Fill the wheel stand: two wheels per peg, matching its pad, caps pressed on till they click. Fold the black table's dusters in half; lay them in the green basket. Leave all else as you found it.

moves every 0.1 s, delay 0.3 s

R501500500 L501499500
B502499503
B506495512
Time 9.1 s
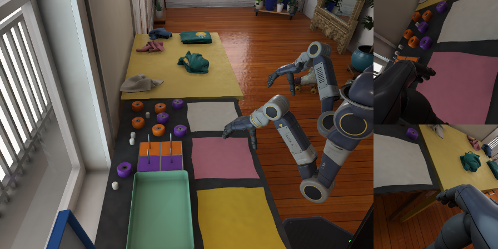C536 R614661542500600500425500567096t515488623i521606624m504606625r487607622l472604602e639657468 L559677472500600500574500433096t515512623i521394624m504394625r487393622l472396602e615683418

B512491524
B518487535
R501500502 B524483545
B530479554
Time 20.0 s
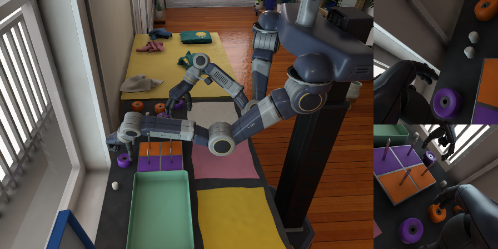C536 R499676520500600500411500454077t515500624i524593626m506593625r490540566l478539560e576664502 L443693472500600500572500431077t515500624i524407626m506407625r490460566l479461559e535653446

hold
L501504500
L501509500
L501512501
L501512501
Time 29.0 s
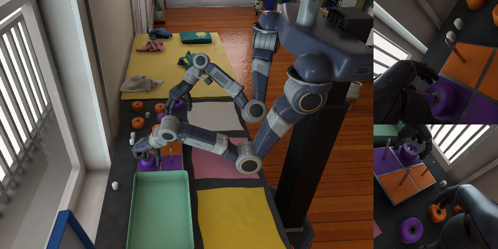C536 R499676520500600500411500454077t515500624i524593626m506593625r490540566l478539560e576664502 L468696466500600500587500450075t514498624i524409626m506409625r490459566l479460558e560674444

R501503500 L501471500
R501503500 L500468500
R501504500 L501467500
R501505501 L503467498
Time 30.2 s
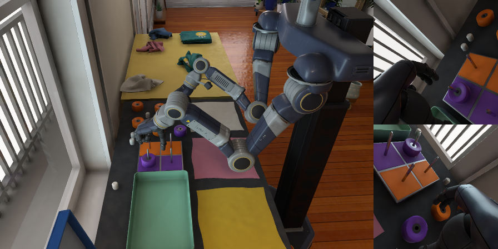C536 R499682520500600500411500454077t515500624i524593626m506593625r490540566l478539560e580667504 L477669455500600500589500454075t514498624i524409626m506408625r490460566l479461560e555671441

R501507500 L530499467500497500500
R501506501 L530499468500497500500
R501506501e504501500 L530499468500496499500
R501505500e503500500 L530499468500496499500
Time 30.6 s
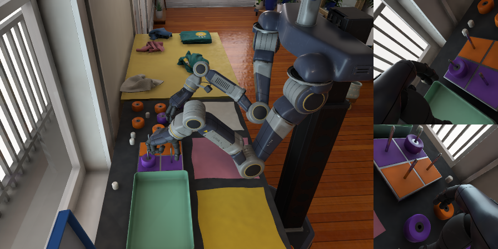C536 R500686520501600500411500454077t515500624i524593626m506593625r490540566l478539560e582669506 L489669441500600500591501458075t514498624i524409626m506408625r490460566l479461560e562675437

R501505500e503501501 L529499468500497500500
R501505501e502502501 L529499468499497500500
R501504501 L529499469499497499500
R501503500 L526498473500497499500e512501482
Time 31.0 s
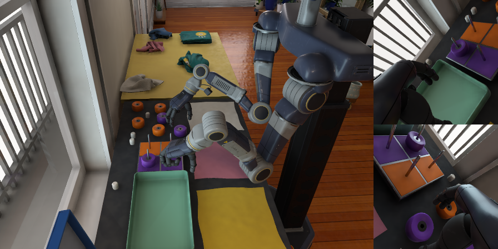C536 R500688520500600500411500454077t515500624i524593626m506593625r490540566l478539560e584669506 L502669426499600501593501463075t514498624i524409626m506408625r490460566l479461560e568677435

R501502500 L521499478e518501476
R501501501 L516500483500498500500e515500482
R501501501 L511499490e510500489
L505499496e504499493
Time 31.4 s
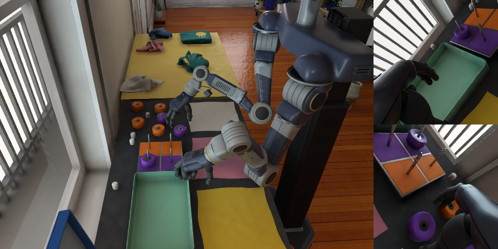C536 R500690520500600500411500454077t515500624i524593626m506593625r490540566l478539560e585670507 L513668413500600500595500468075t514498624i524409626m506408625r490460566l479461560e573678428

Le500499497
L501499501
hold
R501501501 L501499501
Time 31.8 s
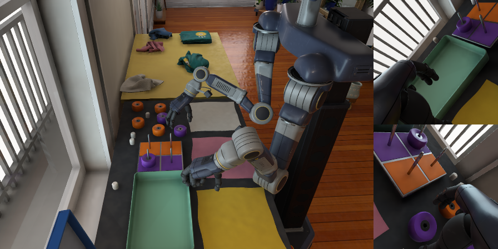C536 R500691520500600500411500454077t515500624i524593626m506593625r490540566l478539560e585670507 L517668408500600500595501469075t514498624i524409626m506408625r490460566l479461560e576678425

R501506501
R500512501
R500516501
R500518501
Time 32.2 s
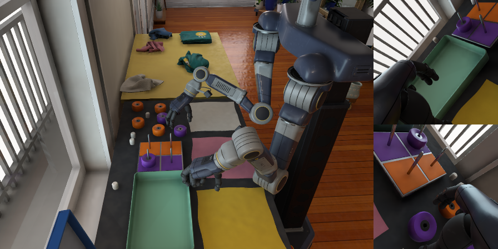C536 R500691520500600500411500454077t515500624i524593626m506593625r490540566l478539560e585671507 L517668408500600500595500469075t514498624i524409626m506408625r490460566l479461560e576678425

R500516501
R501513501
R501507502500500501500
R501502501
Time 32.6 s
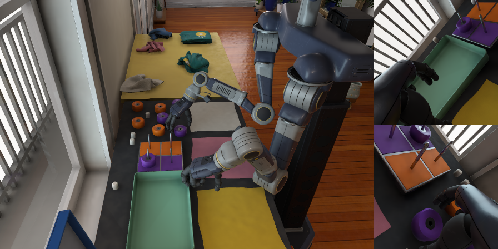C536 R499699520501600500411501454077t515500624i524593626m506593625r490540566l478539560e589673510 L517668409500600500595500469075t514498624i524409626m506408625r490460566l479461560e576678425

hold
hold
Rt500504500i500497500m500496500
Rt500511500i500489500m500488500
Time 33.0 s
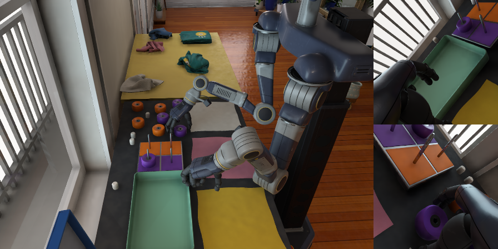C536 R499701520500600500411500454077t515500624i524593626m506593625r490540566l478539560e590673512 L517668409500600500595500469075t514498624i524409626m506408625r490460566l479461560e576678425

Rt500511500m500488500
Rt500511500i500490500m500489500
Rt500503500i500496500m500495500
Rt500503500i500495500m500499500
Ri500499500m500498500
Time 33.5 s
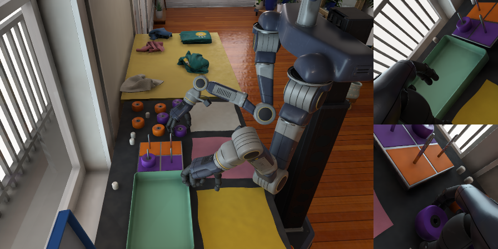C536 R499701520500600500411500454057t515510625i524583626m506582625r490540566l478539560e590673511 L517668409500600500595500469075t514498624i524409626m506408625r490460566l479461560e576678425

Rt500509499i500496499m500495499r500500498l501500498
Rt501516498i499493499m500492498r500500497
Rt501516498i499492499m500492498l501501497
Rt501518497i499490499m500490498r500500497
Rr500500497l501500498
Ri499490499m500490498l500500498
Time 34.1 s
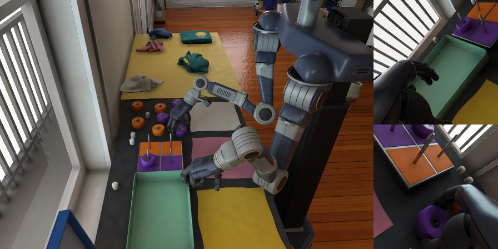C536 R499701520500600500411500454050t515514624i524580625m506578625r490540564l479539557e590673511 L517668409500600500595500469075t514498624i524409626m506408625r490460566l479461560e576678425

Rr500500497l500500498
hold
R501498501r500501497l500501498
R501493501e496496494
R501486501
R501477500r500501498l500501498
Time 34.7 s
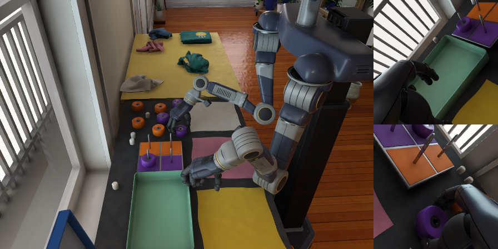C536 R499701520500600500411500454050t515514624i524579625m506578625r490540559l479540554e590673511 L517668409500600500595500469075t514498624i524409626m506408625r490460566l479461560e576678425

R501470500
R501465501
R500462501r500501499e478486484
R499462498e476483482
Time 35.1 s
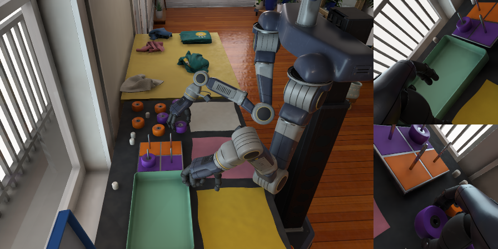C536 R499692520500600500411500454050t515514624i524579625m506578625r490542557l478542551e586671508 L517668409500600500595500469075t514498624i524409626m506408625r490460566l479461560e576678425

R497465493
R491474483
R486485474500499500500
R483494468
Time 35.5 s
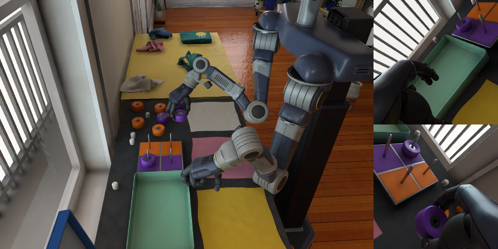C536 R498676519500600500411500454050t515514624i524579625m506578625r490542556l478542551e576664501 L517668409500600500595500469075t514498624i524409626m506408625r490460566l479461560e576678425

R482499467500499500500
R482501466e498489490
R482500467499499500500e497488490
R483500466e495489492
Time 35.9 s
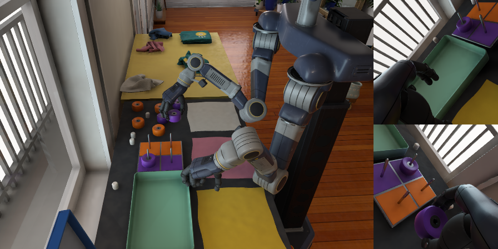C536 R491672505500600501412501452050t515514624i524579625m506578625r490542556l478542551e573660497 L517668408500600500595500469075t514498624i524409626m506408625r490460566l479461560e576678425

R482501467500499501500e494490493
R482500467
R482500467499499501500
R482500467
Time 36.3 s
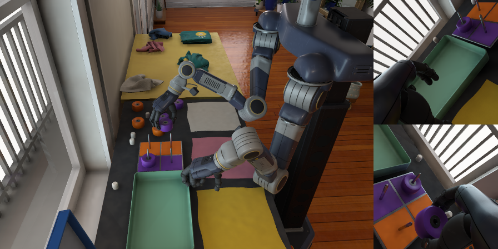C536 R482673490501600501413501451050t515514624i524579625m506578625r490542556l478542551e571655493 L517668408500600500595500469075t514498624i524409626m506408625r490460566l479461560e576678425

R483500467
R484500470500499501500
R487500474
R490499482e492489496
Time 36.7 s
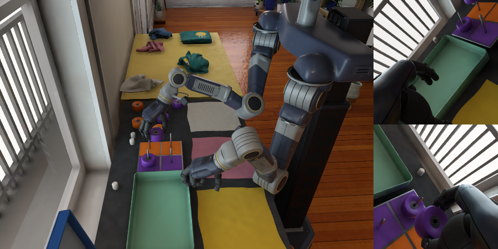C536 R473673475500600500413500450050t515514624i524579625m506578625r490542556l478542551e566650491 L517668408500600500595500469075t514498624i524409626m506408625r490460566l479461560e576678425

R494499488
R498499495
hold
hold
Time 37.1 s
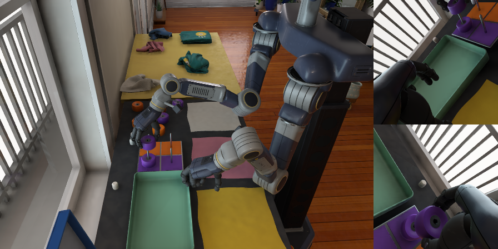C536 R468674466500600501414500449050t515514624i524579625m506578625r490542556l478542551e562645490 L517668408500600500595500469075t514498624i524409626m506408625r490460566l479461560e576678425

hold
R500503501
R500506502
R501507502
R501506502
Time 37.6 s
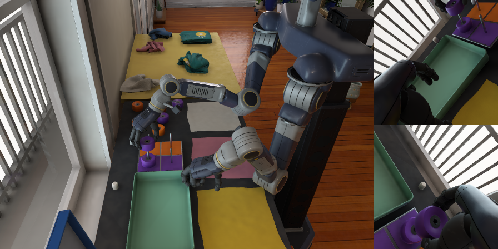C536 R468674466500600500414500449050t515514624i524579625m506578625r490542556l478542551e562645490 L517668409500600500595500469075t514498624i524409626m506408625r490460566l479461560e576678425

R501507501
R501507501
R501508501
R501509501
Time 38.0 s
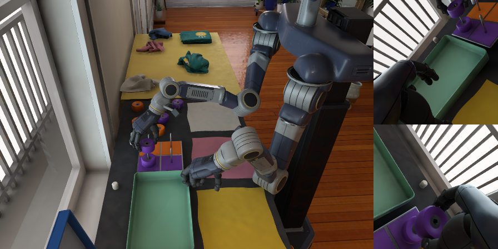C536 R468677466500600500414500449050t515514624i524579625m506578625r490542556l478542551e563647491 L517668408500600500595500469075t514498624i524409626m506408625r490460566l479461560e576678425

R501512501
R501515501
R501514501
R501511501
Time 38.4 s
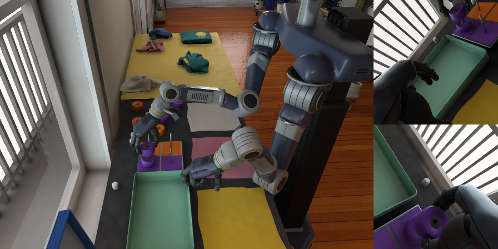C536 R468682466500600500414500449050t515514624i524579625m506578625r490542556l478542551e563649492 L517668408500600500595500469075t514498624i524409626m506408625r490460566l479461560e576678425

R501506501
hold
hold
R501500501t501509499i500495499m500495499
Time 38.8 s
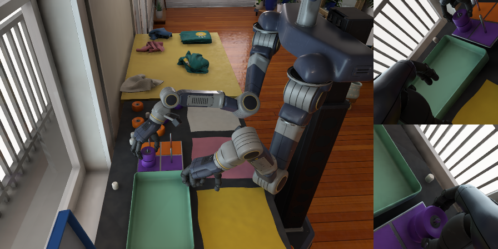C536 R468688466500600500414500449050t515514624i524579625m506578625r490542556l478542551e564651494 L517668408500600500595500469075t514498624i524409626m506408625r490460566l479461560e576678425

Rt500499500i500499500m500499500
Rt500499500i500502500m500502500
Rt500498500i500503500m500503500
Rt500497500i500504500m500504500
Rt500492500i500507500m500509500r500499502l500499501
Rt500490500i500510500m500512500r500497503l500500503
Rr500498506l500499503
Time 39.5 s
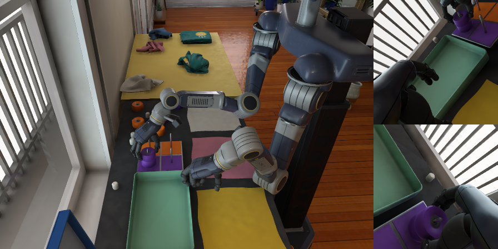C536 R468688466500600500414500449056t515511624i524582625m506581625r490542556l478542551e564651494 L517668408500600500595500469075t514498624i524409626m506408625r490460566l479461560e576678425

Rr500499504l501498506
Rt500499500r500500503
Rr500500502l500500503
Rr500500502l500500502
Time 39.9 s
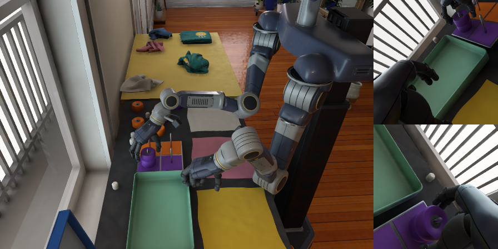C536 R468688466500600500414500449076t515501624i524592625m506592625r490540561l478540555e564651494 L517668408500600500595500469075t514498624i524409626m506408625r490460566l479461560e576678425

Rr500500502
Rr500500502
Rr500500502l501500501
R501495501
R501489501
R501481501e497490494
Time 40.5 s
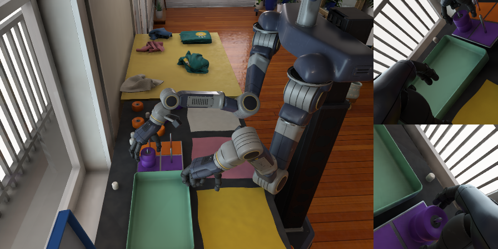C536 R468688466500600500414500449076t515501624i524592625m506592625r490540564l478539559e564651494 L517668408500600500595500469075t514498624i524409626m506408625r490460566l479461560e576678425

R501475501
R502472504
R502474509
R502481517500502500500
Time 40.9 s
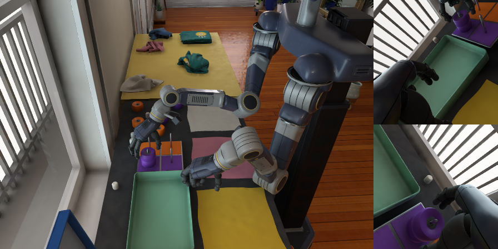C536 R468682466500600500414500450076t515501624i524592625m506593625r490540565l479539560e563648492 L517668409500600500595500469075t514498624i524409626m506408625r490460566l479461560e576678425

R503490525500503499500
R504496532500503499500
R505499538500504500500e502507504
R506500542500505500500e502507504
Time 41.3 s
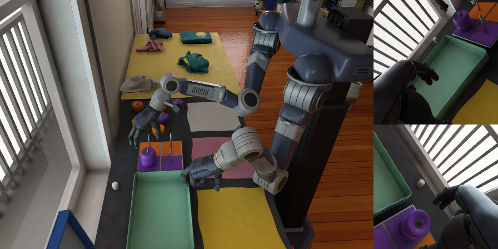C536 R468672471499600500413500451076t515501624i524592625m506593625r490540565l479539560e563647491 L517668408500600500595500469075t514498624i524409626m506408625r490460566l479461560e576678425

R506500544500504500500e500508506
R505500546500504500500e497507507
R506501546500505500500
R506501545500505500500
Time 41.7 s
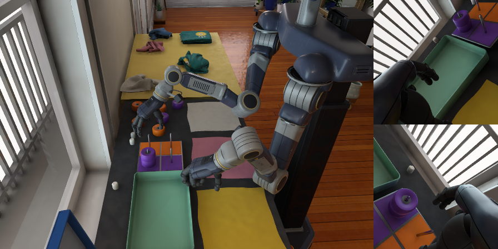C536 R471672488500600500410500457076t515501624i524592625m506593625r490540565l479539560e563650493 L517668409500600500595500469075t514498624i524409626m506408625r490460566l479461560e576678425

R506500545500505499500
R506500545500505499500e490503508
R506500545500505500500e489502508
R506500545500505500500e488502509
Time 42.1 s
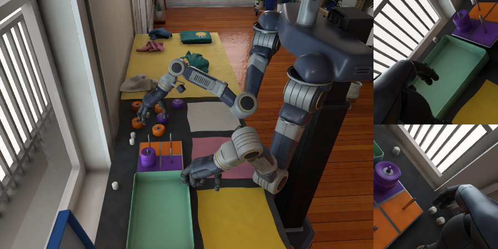C536 R473673508499600500407499463076t515501624i524592625m506593625r490540565l479539560e561654497 L517668409500600500595500469075t514498624i524409626m506408625r490460566l479461560e576678425

R505500545500505500500e486502511
R505502544500504500500e486502512
R505504542500504500500e487502513
R505511535500504500500e492505512
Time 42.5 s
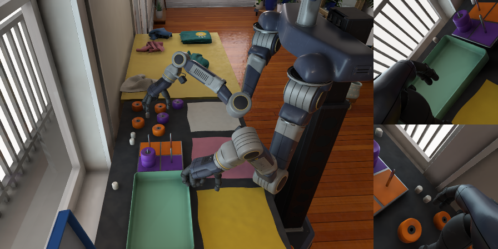C536 R476673527500600500404500471076t515501624i524592625m506593625r490540565l479539560e557655501 L517668408500600500595500469075t514498624i524409626m506408625r490460566l479461560e576678425

R504521525501503500500e500510510
R503528515e507512508
R502530506
R501526501
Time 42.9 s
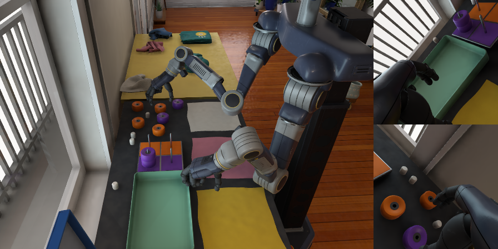C536 R478677544500600500403499476076t515501624i524592625m506593625r490540565l479539560e554658506 L517668409500600500595500469075t514498624i524409626m506408625r490460566l479461560e576678425

R501519501
R501511500
hold
hold
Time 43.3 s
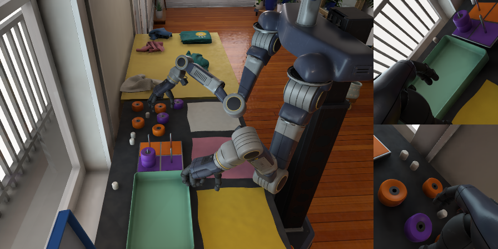C536 R478689546500600500403500477076t515501624i524592625m506593625r490540565l479539560e558662509 L517668409500600500595500469075t514498624i524409626m506408625r490460566l479461560e576678425

R501499501
hold
R501503501
R501509501
R500514500
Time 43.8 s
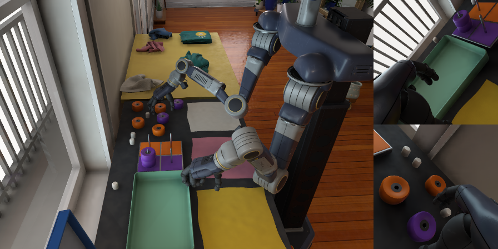C536 R478691546500600500403500477076t515501624i524592625m506593625r490540565l479539560e559663509 L517668409500600500595500469075t514498624i524409626m506408625r490460566l479461560e576678425

R500517500
R501517501e504503501
R501515501
R501510500
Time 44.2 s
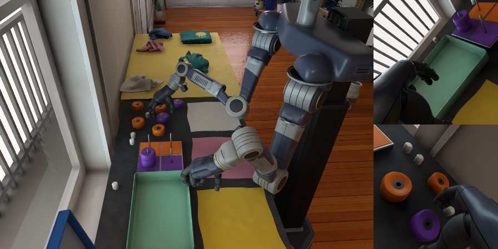C536 R478696546500600500403500477076t515501624i524592625m506593625r490540565l479539560e561665510 L517668409500600500595500469075t514498624i524409626m506408625r490460566l479461560e576678425

hold
R501500501
hold
hold
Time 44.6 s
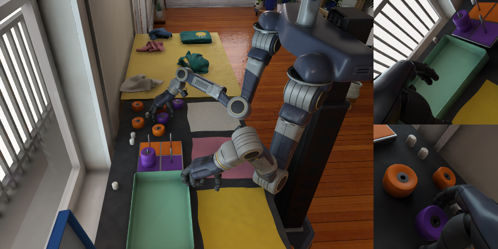C536 R478701546500600500403500477076t515501624i524592625m506593625r490540565l479539560e563666510 L517668409500600500595500469075t514498624i524409626m506408625r490460566l479461560e576678425

Rt500509500i500491500m500492500
Rt500513500i500488500m500488500
Rt500512500i500488500m500488500
Rt500501500i500499500m500499500
Rt500504500i499498500m500499500r500500499l500500499
Rt501511499i499495500m500497499r500500497l500500497
Rt501518498i499490499m500491498
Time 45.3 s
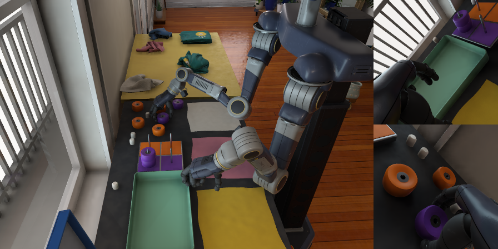C536 R478701546500600500403500477054t515512624i524581625m506581625r490540565l479539560e563666510 L517668409500600500595500469075t514498624i524409626m506408625r490460566l479461560e576678425

Rr500500497
Rt501517498i499488499m500491499r500500497l501500498
Rl501501498
Rr500500497l501501498
Rr500500497l500500498
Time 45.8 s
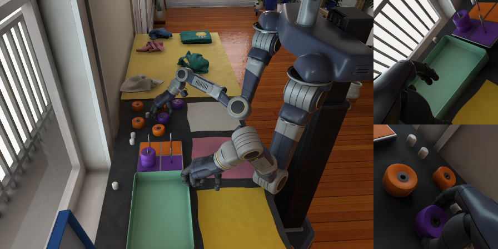C536 R478701546500600500403500477051t515514624i524581625m506580625r490540562l479539557e563666510 L517668409500600500595500469075t514498624i524409626m506408625r490460566l479461560e576678425

hold
R501496500t502518497r499501498l500500498
R501490500
R500481501
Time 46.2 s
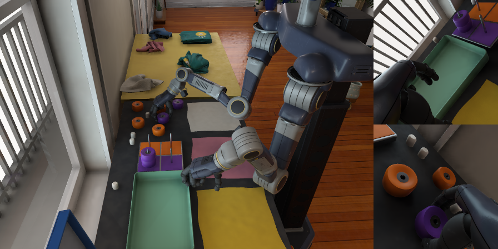C536 R478701546500600500403500477050t514514624i524580626m506579625r491540559l479540554e563666510 L517668409500600500595500469075t514498624i524409626m506408625r490460566l479461560e576678425

R500473501m500493498r500501499l500501499
R501467500
R501463500e483485493
R501462499r500502499l500501499e482483493
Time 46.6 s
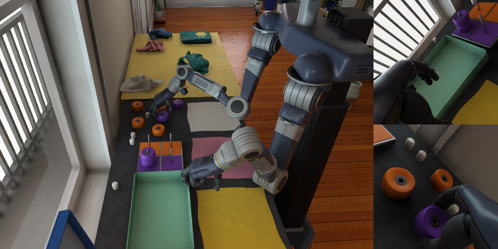C536 R478695546500600500403500477050t515514624i524580626m506579625r490541557l479540552e560664509 L517668409500600500595500469075t514498624i524409626m506408625r490460566l479461560e576678425

R502463496499499500500e484483494
R504469487499497500500
R505479475500495500500
R506490466500494499500
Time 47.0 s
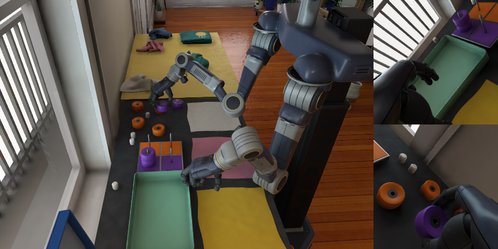C536 R478680545500600500403500477050t515514624i524580626m506579625r490542556l478542551e553657507 L517668409500600500595500469075t514498624i524409626m506408625r490460566l479461560e576678425

R507496463500493500500
R508500462500492500500e518501489
R508500462500493500500e518500489
R507500462500493500500e517501491
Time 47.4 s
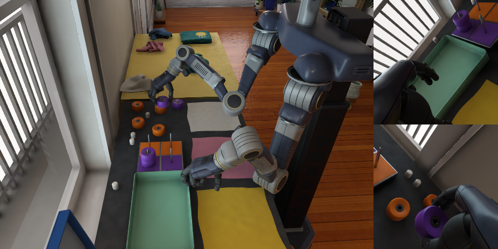C536 R480672533500600500405500469050t515514624i524580626m506579625r490543556l478542551e558656502 L517668409500600500595500469075t514498624i524409626m506408625r490460566l479461560e576678425

R507501462499493500500e516501492
R508501463499492500500e515500493
R508500463500492500500e514500494
R508500463500493500500e513500494
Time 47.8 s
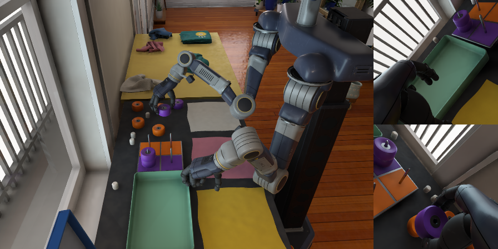C536 R483672516500600500409500459050t515514624i524580626m506579625r490543556l478542551e565657498 L517668408500600500595500469075t514498624i524409626m506408625r490460566l479461560e576678425

R508500462499493500500e512499494
R507500462499492500500e510498494
R507500462500493500500e509497495
R508500463500493500500e509497495
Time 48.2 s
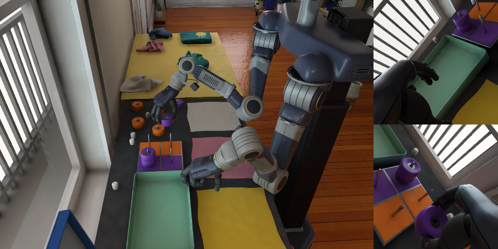C536 R485673499500600500414500449050t515514624i524580626m506579625r490543556l478542551e571657495 L517668408500600500595500469075t514498624i524409626m506408625r490460566l479461560e576678425

R508500463499493500500e507496495
R507500465499493500500e506496495
R506500468500493501500e504496495
R505500475500495501500
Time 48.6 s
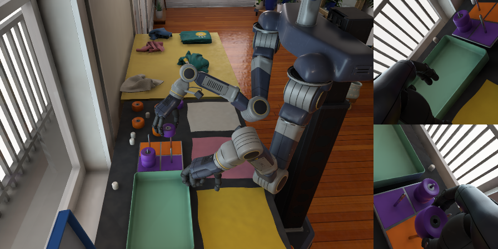C536 R488673482500600500421500439050t515514624i524580626m506579625r490543556l478542551e575655493 L517668408500600500595500469075t514498624i524409626m506408625r490460566l479461560e576678425

R504499483500497500500
R503499490499498500500
hold
hold
